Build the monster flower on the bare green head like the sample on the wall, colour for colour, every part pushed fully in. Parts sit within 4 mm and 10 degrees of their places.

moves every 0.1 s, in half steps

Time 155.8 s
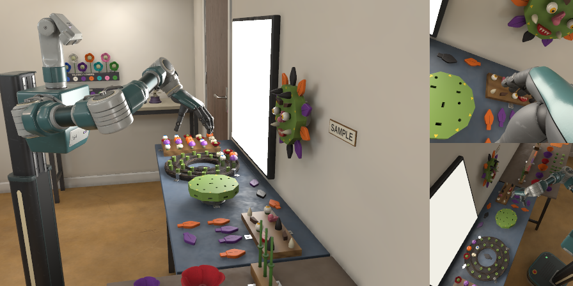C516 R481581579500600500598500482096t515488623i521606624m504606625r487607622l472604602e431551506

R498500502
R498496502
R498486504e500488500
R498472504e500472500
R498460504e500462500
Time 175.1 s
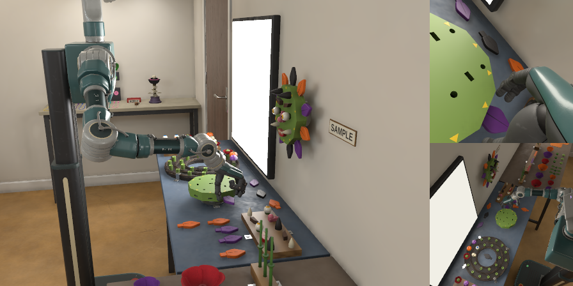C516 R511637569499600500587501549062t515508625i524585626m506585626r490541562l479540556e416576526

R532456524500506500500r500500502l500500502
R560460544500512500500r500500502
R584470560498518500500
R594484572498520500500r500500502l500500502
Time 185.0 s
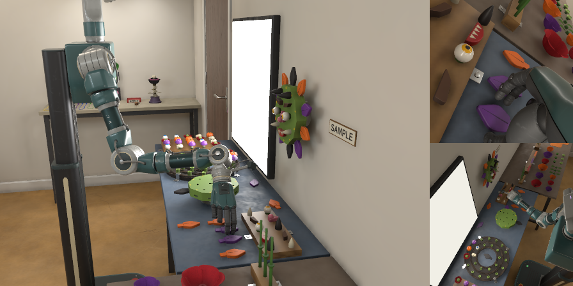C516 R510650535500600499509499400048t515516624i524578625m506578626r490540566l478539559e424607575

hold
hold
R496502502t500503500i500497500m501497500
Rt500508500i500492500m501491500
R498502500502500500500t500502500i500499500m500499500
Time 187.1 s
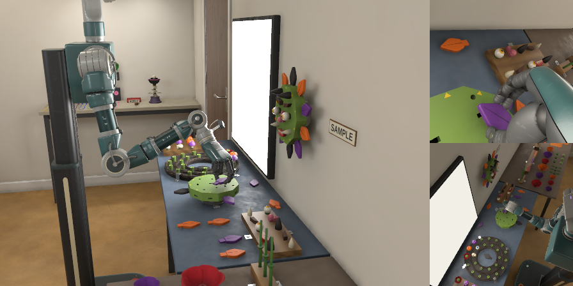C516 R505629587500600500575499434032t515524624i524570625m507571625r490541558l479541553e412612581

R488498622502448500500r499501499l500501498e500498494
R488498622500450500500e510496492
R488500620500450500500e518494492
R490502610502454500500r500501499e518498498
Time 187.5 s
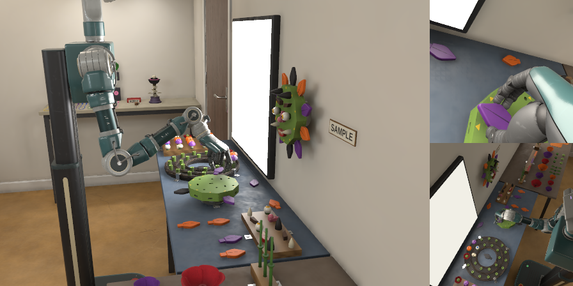C516 R503629613500600499594500467032t515524624i524570625m507571625r490542557l478542551e413611580

R490508592502462500500e514500506
R494522562502474500500
R496538536502486500500
R496544514502494500500
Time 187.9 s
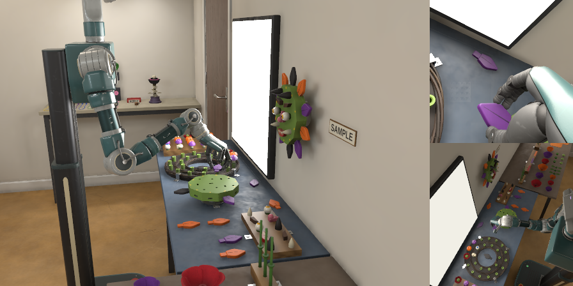C516 R502633627500600500599500487032t515524624i524570625m507571625r490542556l478542551e415611581

R496542504
R498526500500500498500
hold
hold
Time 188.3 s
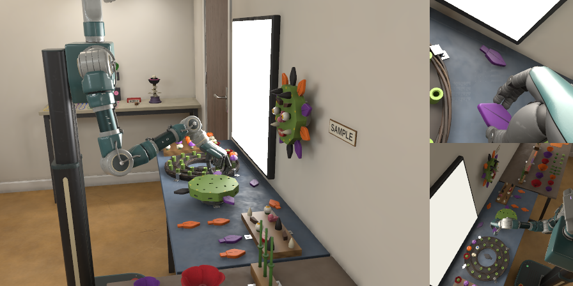C516 R502639628501600500599499488032t515524624i524570625m507571625r490542556l478542551e412612581

hold
R498500496
R496502492
R496502492
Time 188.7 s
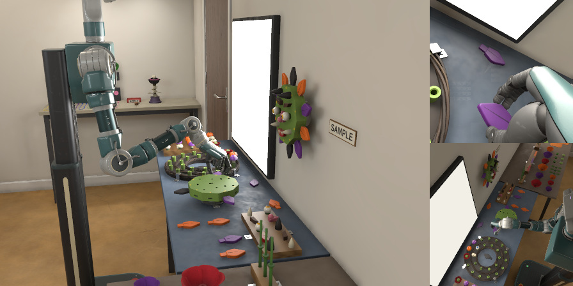C516 R501640627501600500599500488032t515524624i524570625m507571625r490542556l478542551e412612580

R496500492
R498498492
R498498494
hold
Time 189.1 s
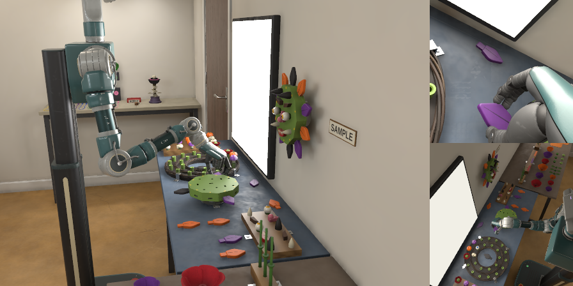C516 R501640625501600500599499488032t515524624i524570625m507571625r490542556l478542551e411612579

R498500500
hold
hold
hold
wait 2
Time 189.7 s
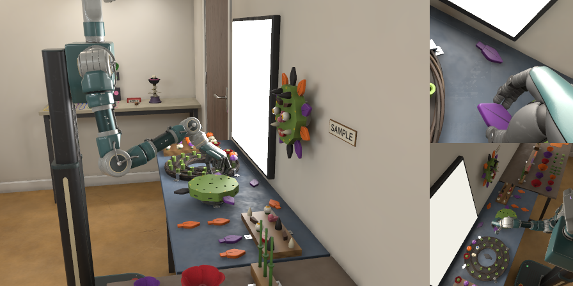C516 R501640625501600500599499488032t515524624i524570625m507571625r490542556l478542551e411611579

R496500502
hold
hold
hold
R496498492
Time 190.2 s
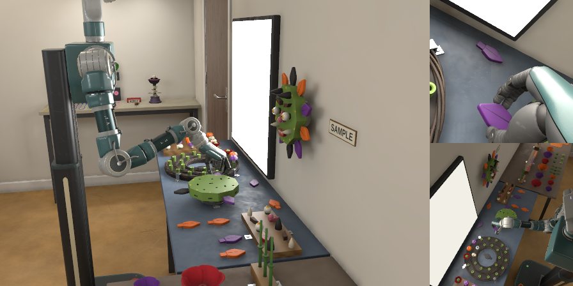C516 R501640625501600500599499488032t515524624i524570625m507571625r490542556l478542551e411612579

R496498484
R496500480
R496500484
hold
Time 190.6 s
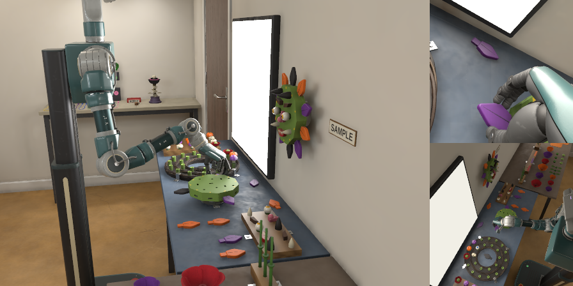C516 R501640621501600501599499488032t515524624i524570625m507571625r490542556l478542551e410611576

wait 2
Rt500510498i500495499m499494498r500501500
R498498500t500504500i500498500m500498500r500501500
Rt500499500i500501500m500501500r500499500
Rt500499500i499501500m500501500r500499500
R498498500t500498500i499502500m500502500
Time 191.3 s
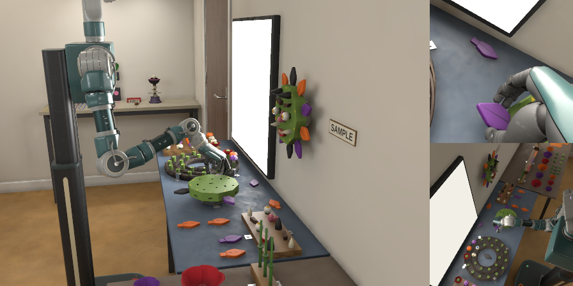C516 R501640621501600500599500488035t516522625i524572625m507572625r490542556l478542551e410611576

Rt500498500i500502500m500502500
Rt500494500i500506500m500506500r500500501l500499501
R498496502t500489500i500511500m500510500r500498503
R498488502t500488500i500511500m500511500r500499506l500499504
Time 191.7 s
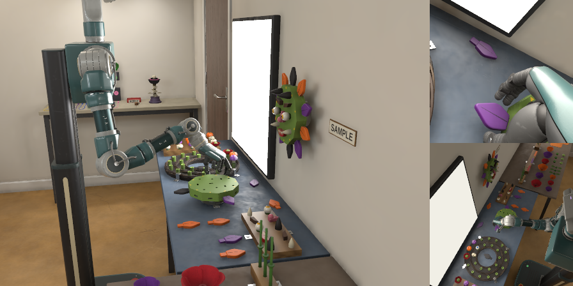C516 R501639621501600500599500488051t516514625i524580626m507580626r490541558l478541552e410611576

R500480504l500499503
R514472508r500500503l501498506
R534470518r500500502l501499504
R564482530500502500500r500500502l501499504
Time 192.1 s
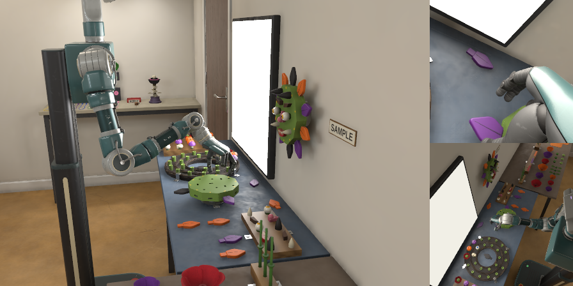C516 R506634623501600500599499488062t516508625i524585626m507585626r490540563l479539557e415611578

R588502542r500500502e584484542
R596530544498502500500r500500502l500500502e592472528
R588550540498504500500r500500502e586466518
R562556528e562472510
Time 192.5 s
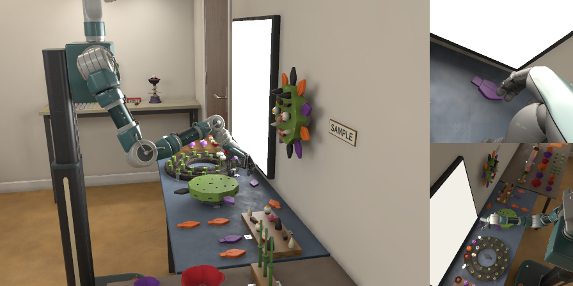C516 R526641632500600499599500485063t516508625i524585626m507585626r490540565l479539560e433606585

R536550516e532486510
R514530506e512496506
R500510504
hold
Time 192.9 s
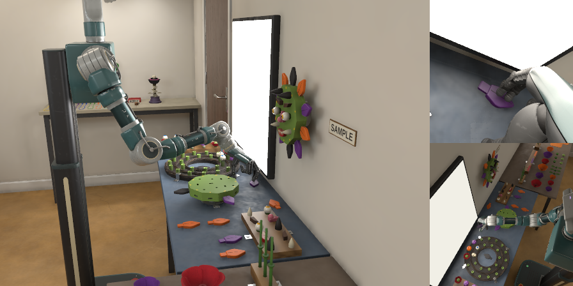C516 R529647633500600500599500485063t516508625i524585626m507585626r490541566l479539560e437604587

hold
R502504500
R506510500
R504510502
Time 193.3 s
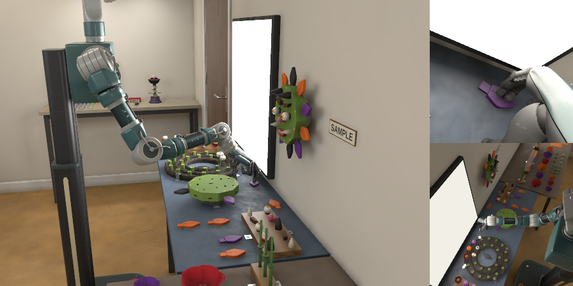C516 R530648633500600500599500485063t516508625i524585626m507585625r490541566l479539560e437604587

R500508502
R496506502
R492506502m500501500
R480506502
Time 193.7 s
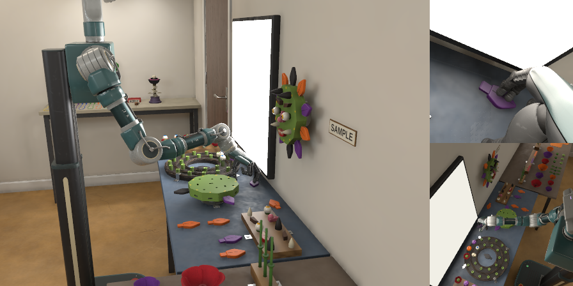C516 R530649633501600500599499485063t516508625i524586625m506586625r490541566l479539560e437604587

R468504502
R474498502
R492494500
R516492498
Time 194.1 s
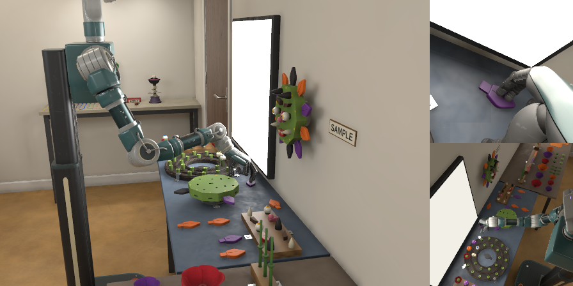C516 R527648633501600500599499485063t516508625i524586626m506586625r490541566l479539560e435605586

R532494494
R540496494
R538496494
R524496496
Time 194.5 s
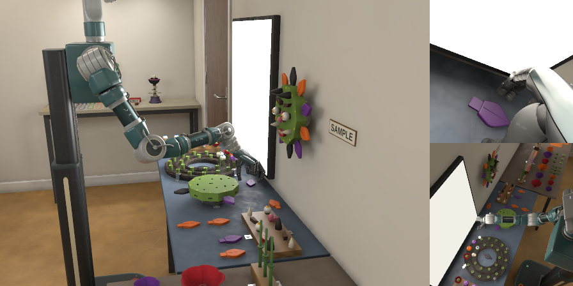C516 R535647632500600500599500485062t516508625i524586626m506584625r490541566l479539560e440602588

R506498498500500500500
hold
hold
R504512500t499505500i500495500m500495500
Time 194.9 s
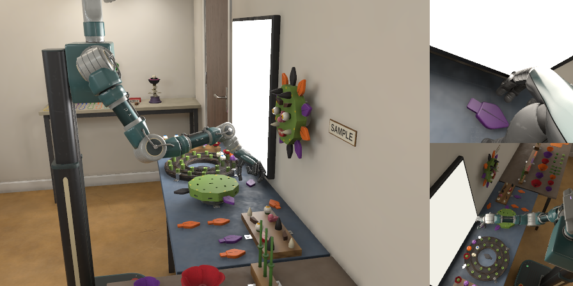C516 R535648631500600500599500485062t516508625i524585626m506583625r490541566l479539560e441602588

R506524500t499510500i500489500m500489500e510492494
R504520500t500511500i500488500m500488500e512492492
Rt500511500i500488500m500489500
Rt500511500i500494500m500495500
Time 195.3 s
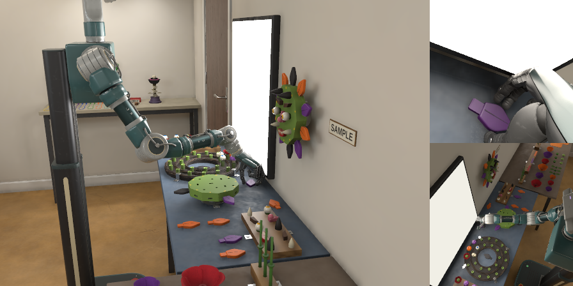C516 R536651631500600500599500485037t515519625i524571626m506569625r490541566l479539560e442601587

Rt500510500i500494500m500496500
Rt500502499i500498499m500498499
R498500502t501506498i499495499m500494498r500500498l500500498
R498490502t501511497i499493498m500492497r500500497l501500497
R494476500t501513497
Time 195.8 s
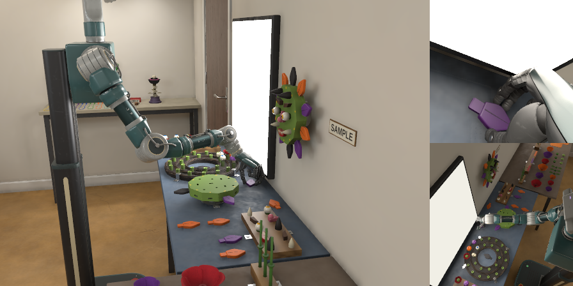C516 R536650631500600500599500485032t515521624i524569625m506567625r490541564l479539558e442601587

R484456486500504498500t501514497i499492498m500492498r500500497l501501497
R468440470500508500500t501514497r500500497
R446430444500516500500l500500498
R426430426500520500500i499493499r500500497l500500498
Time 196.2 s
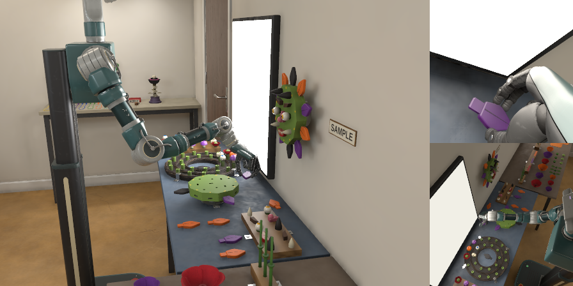C516 R530639625500600500598500479032t515521624i524568625m506567625r490541561l479540555e438602581

R412434412500524500500
R408440408500526502500r500501497l500501498e442504428
R406456406500526502500
R406474406498526502500
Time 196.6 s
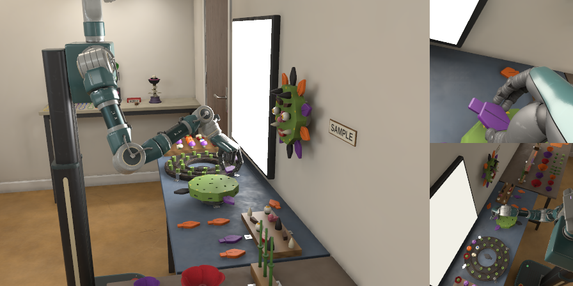C516 R511626605501600501592499462032t515521624i524568626m506567625r490541558l479540553e424604565

R406490406498526502500r499501498l500501498
R406496408498526502500
R406500406500526502500
R408502408500526500500
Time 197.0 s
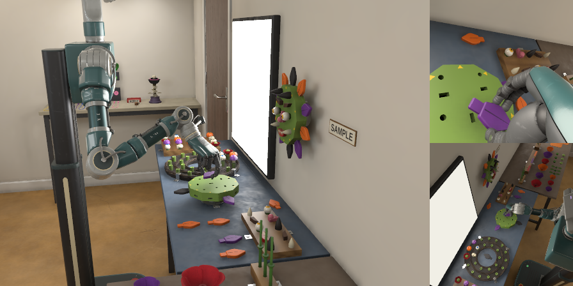C516 R491625585500600501584500445032t515521624i524568626m506567625r490542556l478541551e405603553

R414506414498524500500e402470450
R424514424498520502500
R446536446498514502500
R466554468498510500500
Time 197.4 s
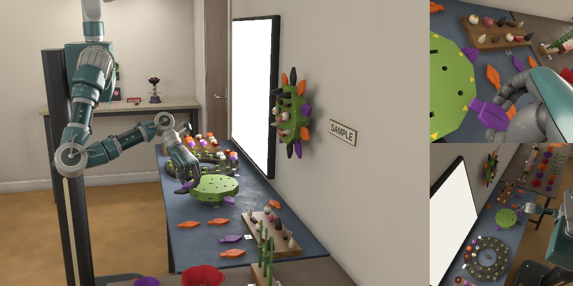C516 R476629569500600500575500434032t515521624i524568626m506567625r490542556l478541551e385597545

R484560488
R494554498
R500532502
R500510502
